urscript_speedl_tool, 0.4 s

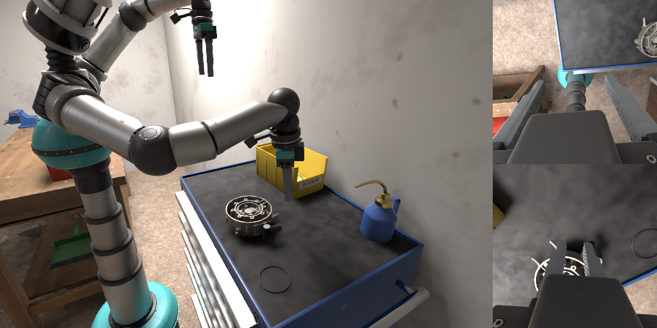R 104 330 539, 12 99 6, -21 9 -97, 22. L -135 62 866, 0 100 0, 46 0 -89, 80. Camera 461, 0 42 91, 100 1 0

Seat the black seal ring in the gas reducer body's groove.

speedl(in_tool([0.003, 0.223, 0.045, -0.20, -0.21, 0.57]), a=5) # right
rq_move(185) # right
speedl(in_tool([0.000, 0.000, 0.000, 0.00, 0.00, 0.00]), a=5) # left
rq_move(0) # left
